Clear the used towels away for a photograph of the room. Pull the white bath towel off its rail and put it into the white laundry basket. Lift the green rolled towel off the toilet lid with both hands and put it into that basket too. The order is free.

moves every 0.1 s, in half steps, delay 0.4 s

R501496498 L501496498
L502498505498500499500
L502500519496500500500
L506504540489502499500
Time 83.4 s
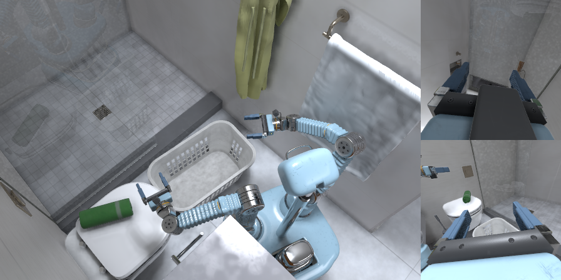C561 R546889479401507493492495600094e652846432 L437866400451507587413501451094e540841368

L508508563482504501500
L510512584475504502500
L510514599471504502500e517502525
L506516606466506506500e508502530
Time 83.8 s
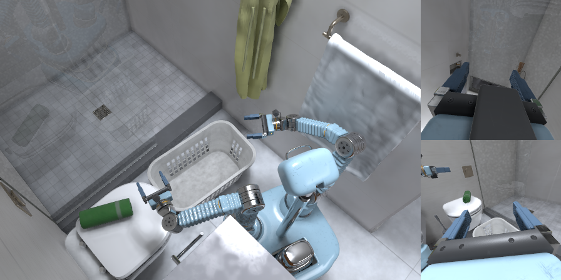C561 R546889479401507493492495600094e652846432 L437866401451508587413501451094e541841368

L498518605464506512500e497500530
L488518598462508520500e486500522
L480516587461508526500e474500519
L468514574463510533500e465500515
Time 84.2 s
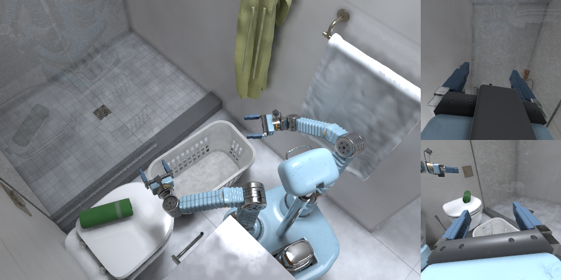C561 R546889479401507493492495600094e652846432 L438869419454524585411491454094e544841371

L457512560466512541500e455500508
L449510545467514549500
L446508532468514551500
L444506525470514552500
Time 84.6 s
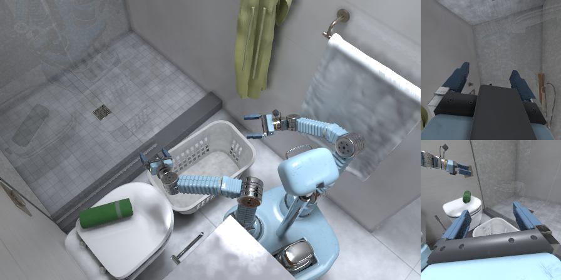C561 R546889479401507493492495600094e652846431 L436873436454537581412472463094e542841376

L442506520471514553500
L441504519471516553500
L441504519471516553500
L441504519472514551500
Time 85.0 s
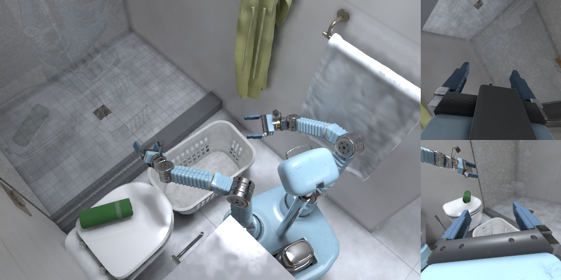C561 R546889479401507493492495600094e652846431 L426876447448541575425436483094e532842376

L442506520474514552500
L441506519472516551500
L442504517471516553500
L444502516475514550500
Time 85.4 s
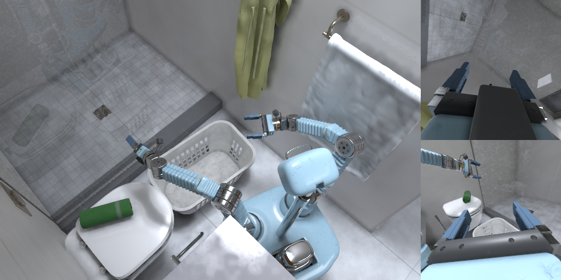C561 R546889479401507493492495600094e652846431 L414877451443536574451413505094e519843370

L453502516477512545500
L463504514481510533500
L476502509486508522500
L488498503492504514500
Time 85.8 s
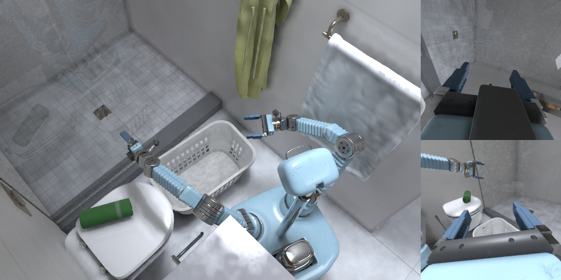C561 R546889479401507493492495600094e652846431 L403879455439529574485405526094e501850361

L495498497
hold
hold
L503496499
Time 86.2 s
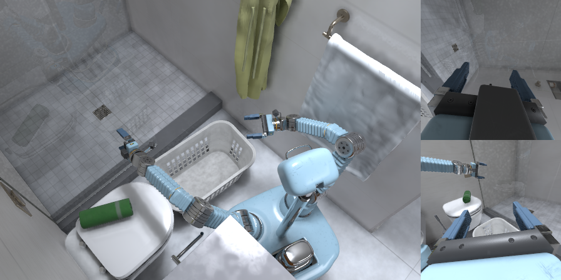C561 R546889479401507493492495600094e652846431 L396880458438526574507408537094e491855360

L501496498
L495500496496502505500
L487504490490502508500
L475514478477502511500
L464526464467502514500
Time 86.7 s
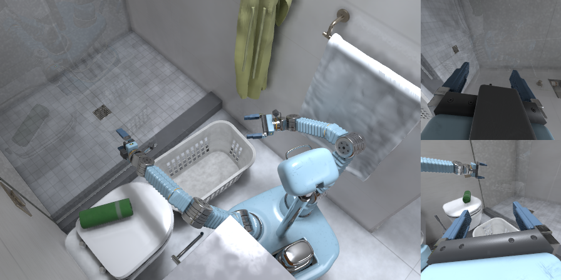C561 R546889479401507493492495600094e652846431 L396880458438525574508408538094e490856360

L457538441457502511500
L456548418452498504500
L463552399448492494500
L468556386449486486500
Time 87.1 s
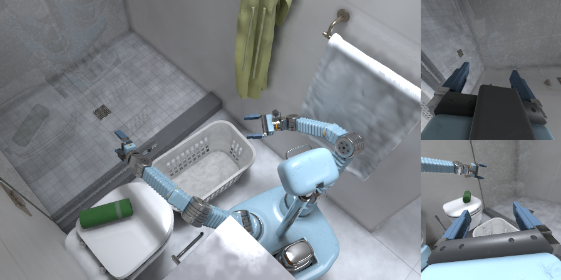C561 R546889479401507493492495600094e652846431 L393882456437528573513411545094e489856361

L474558376451482477500
L479558374453480474500
L481558373453478472500
L483556373453478472500e469522506
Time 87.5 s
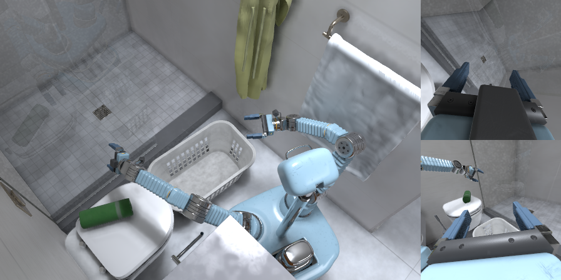C561 R546889479401507493492495600094e652846431 L384893439436550558514433573094e490856364

L486554372453478472500
L487552375453478472500
L489546389459480475500
L491540405466484478500
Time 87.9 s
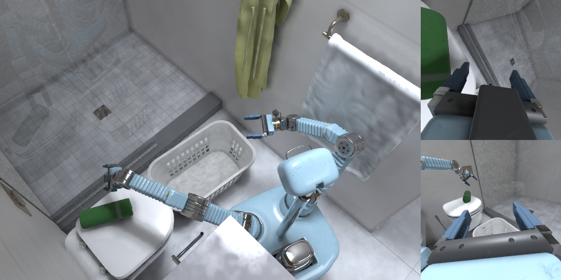C561 R546889479401507493492495600094e652846431 L380903418440572534496455589094e488857365

L495528429474488484500
R503498499 L497518454483492490500
L499506478
hold
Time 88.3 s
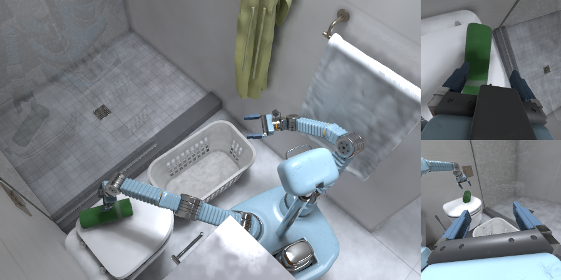C561 R546889479401507493492495600094e652846431 L376914392453589499476488596094e481862367

hold
hold
hold
hold
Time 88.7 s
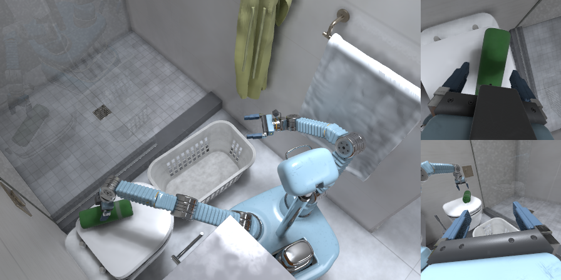C561 R546889479401507493492495600094e652846431 L375918384459591488471500596094e476867369

L503494499
L503492499
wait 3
L496504500
L485516500
L470534497
L460548497
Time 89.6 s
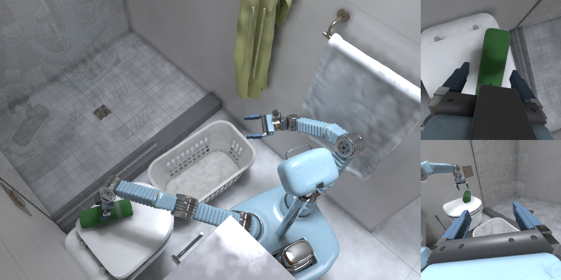C561 R546889479401507493492495600094e652846431 L375918384459591488471500596094e476866369

L456558495
L456562495
L463560494
L472554494
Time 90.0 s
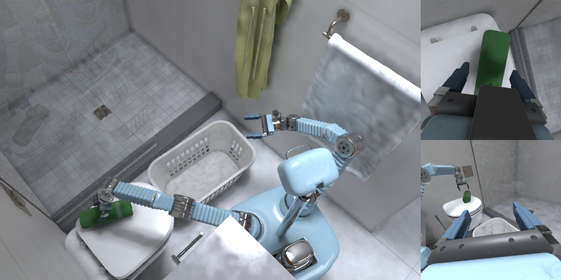C561 R546889479401507493492495600094e652846431 L372921384460591488471500596094e474869370

L479544493
L485538495
L489528495
L493518497
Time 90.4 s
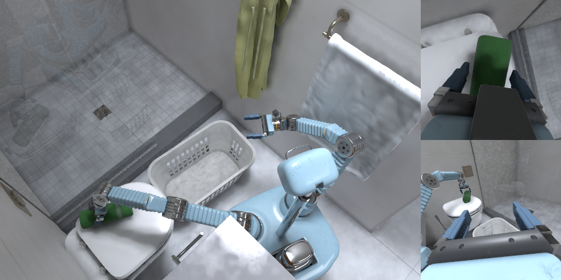C561 R546889479401507493492495600094e652846431 L363935383460591488471500596094e466880372

hold
hold
hold
R500498496502498496500 L503498497498500499490
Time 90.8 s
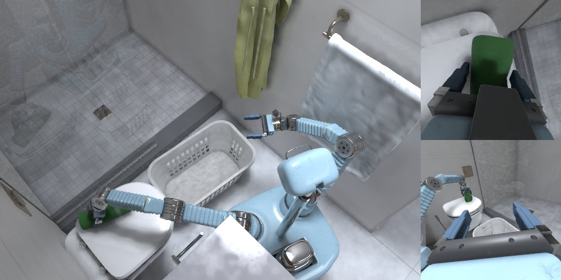C561 R546889479401507493492495600094e652846431 L360942382459591488471499596094e462885372

R499500493503498493500 L503498497498500499490
R497502488506496487500 L503498497498500499490
R495504482508494484500 L501498498500500500490
R492508474513492477500 L501498498500500500490
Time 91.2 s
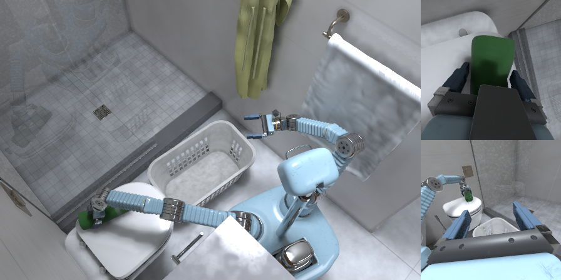C561 R546889479401507493492495600094e652846431 L360943382459591488471499596093e462886372

R490510469517490473500 L503498497498500499490
R486512467519490469500 L503498497498500499490
R484514468520490470500 L503498497498500499490
R480516471522492471500 L509500500498498499490
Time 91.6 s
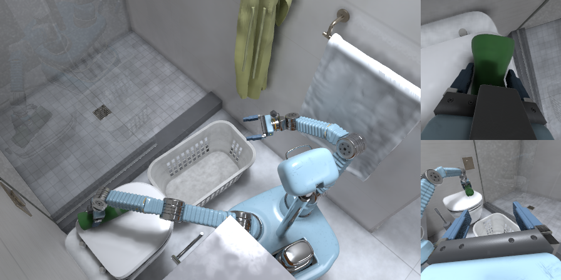C561 R544890476402517490488491599094e653846430 L360943382459591489471499596069e462886372

R478516470524492471500 L516500503498498499490
R473518472523492473500 L528500511498494499490
R467518472522490475500 L541502517498492499490
R460522473523490478500 L555502525499490497490
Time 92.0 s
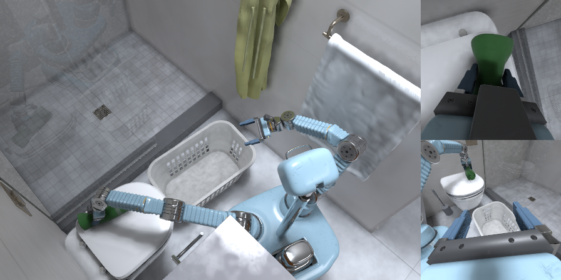C561 R541893470408538487479482596094e653846428 L360943382459591488471499596052e462885372

R452526471523488478500 L565502530501488498500e535450501
R440532472523488480500 L573502533501486498500e537452501
R429536472519486482500 L576502535499486497500
R419540471516484485500 L577502538499486497493
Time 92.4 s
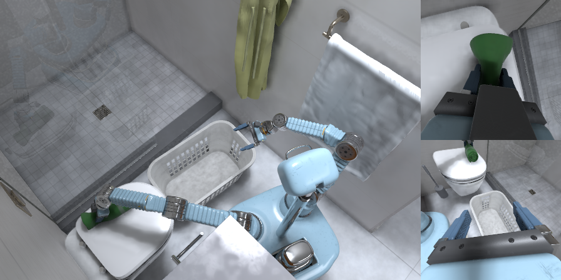C561 R536897465416553489471473592094e650845429 L364943384459590487468500595044e465880372

R412544471512484488500 L579502539499486497500
R405546472509484491500 L580504537502484496500
R404548474505486494500 L579504534502484496500
R402548475499488497500 L578502536502486496500
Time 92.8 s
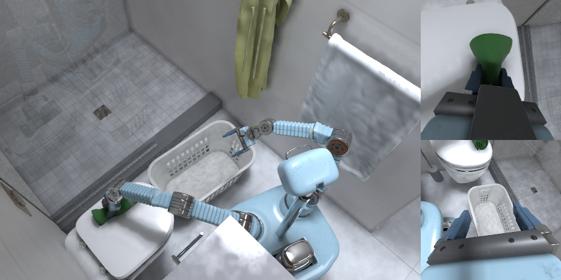C561 R523904459426567491457464583094e640845435 L378943390460590482459500591038e473870373

R402548475494488499500 L578502536499486497500
R402548475488490501500 L578504536499486497500
R402548475483490503500 L575504534499486497500
R404544474477492507500 L565504530502488496500
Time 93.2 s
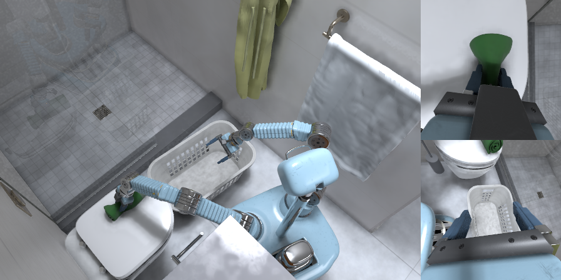C561 R506913455432572488447463576094e621847443 L390943396462590480451499587038e480863374

R406544474472494509500 L553502524502490496500
R411540474467496509500 L540502518
R419536476465498508500 L529502513499496497500
R427530477463498509500
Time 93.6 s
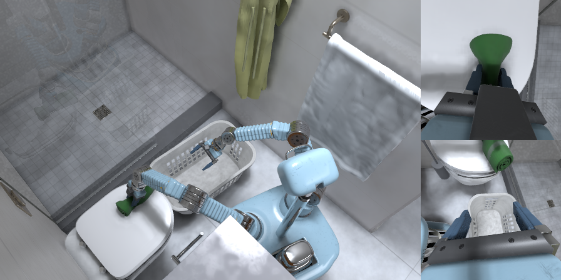C561 R487923449434571478441469575094e601855450 L404943403464590476443499582038e486859375

R437526480463500509500 L512504503
R449520486467500509500
R461514489472500507500
R474506495480500504500
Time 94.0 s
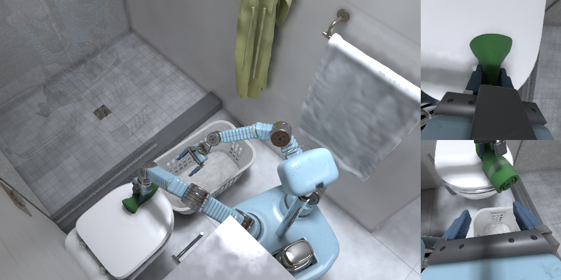C561 R467932443432561460440484578094e585870458 L411943406465590474439499579038e488857375

R484502497488502503500
R494500499494502504500
hold
hold
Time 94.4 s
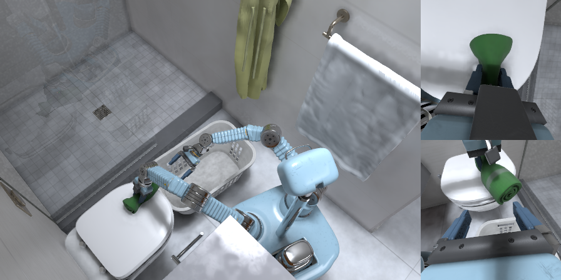C561 R457937440429548448440497580094e576884464 L412943407465590474439499579038e488857375

hold
hold
R501496498
R501494498
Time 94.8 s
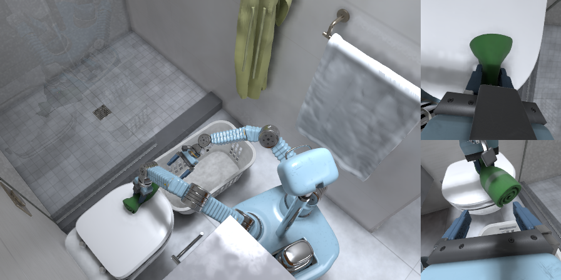C561 R455937440428545447440500580094e574888466 L412943407466590474439499579038e488857375

R502492496
hold
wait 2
L506502501501504498500
L505502503501510498500
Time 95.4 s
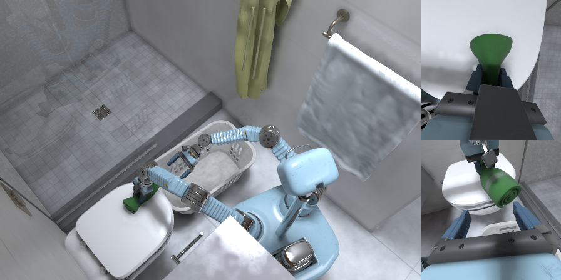C561 R455937440428545447440500580094e574888466 L412943407466590474439499579038e488857375

L506502505501518498500
L508502506499526497500
L509502509499532497500
L509502509501536498500
L509504509501536498500
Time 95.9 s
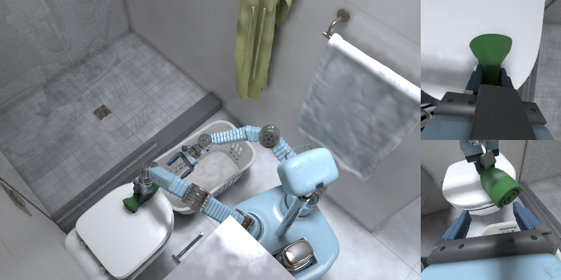C561 R455937440428545447440500580094e574888466 L412943407464590475442499581038e489856375

L509502509501532498500
L508502506499524497500
L507502503499516497500
hold
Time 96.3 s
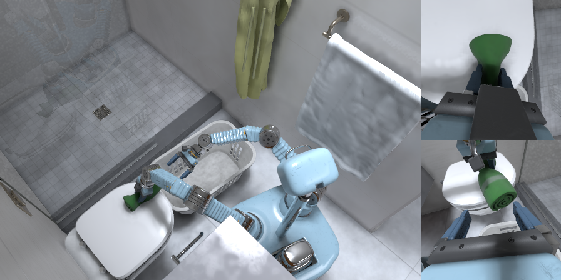C561 R455937440428545447440500580094e574888466 L413943408460590483460499592038e491855372

L506502501501504498500
hold
hold
hold
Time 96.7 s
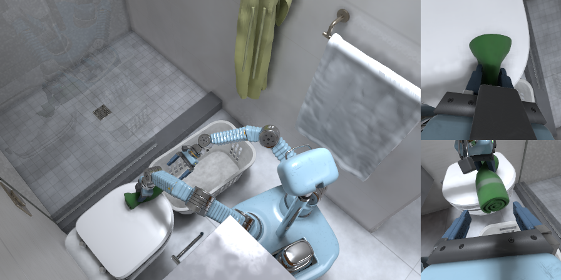C561 R455937440428545447440500580094e574888466 L413943409458590489473500596038e493854370

R497498497
R492502494
R483508488
R474512484
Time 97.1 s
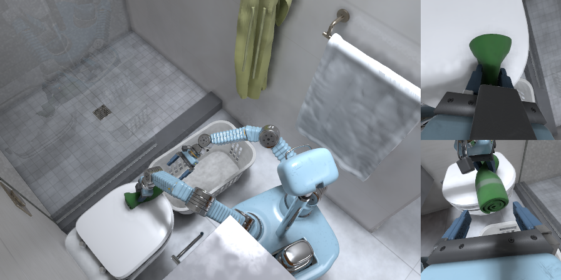C561 R455937440428545447440500580094e574888466 L413943409458590489474500597038e493853370

R466514478
R462516474
R460518473500500500500
R462518474
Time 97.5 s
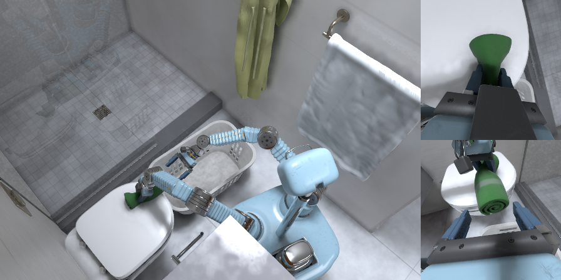C561 R453938438428545447440500580094e573889465 L413943409458590489474500597038e493853370

R465516475
R470512480
R477510483
R483506488
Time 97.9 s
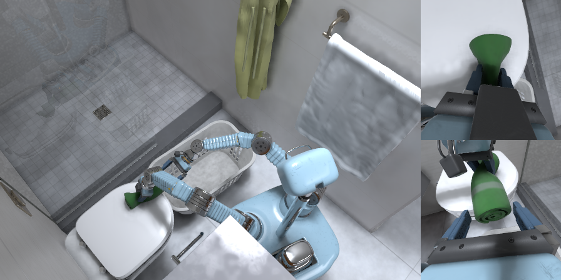C561 R445942433429545447440500580094e566894460 L413943409458590489474500597038e493853370

hold
hold
hold
R500498496500500500490
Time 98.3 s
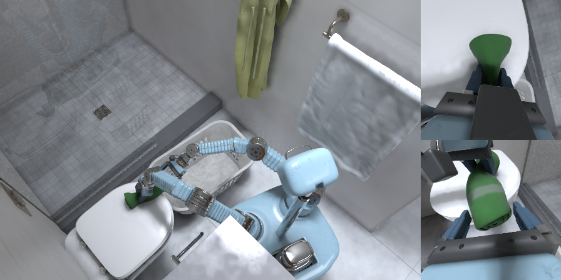C561 R440945430429545447440500580094e560899455 L413943409458590489474500597038e493853370

R500498496500500500490
R499498497500500500490
R501498498500498500490
R501498498500498500490
R502498496500500500490
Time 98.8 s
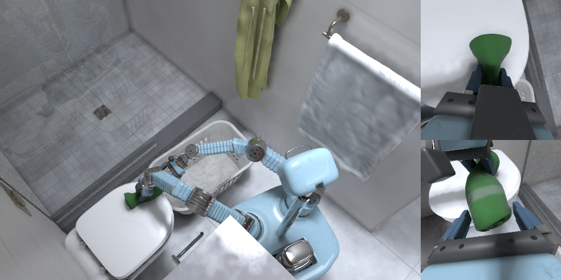C561 R439945430428545447440500580089e559900454 L413943409458590489474500597038e493853370

R502496496500500500490
R502494496500500500490
R504490500500500500490 L507498503
R510482502499500502490 L511490505
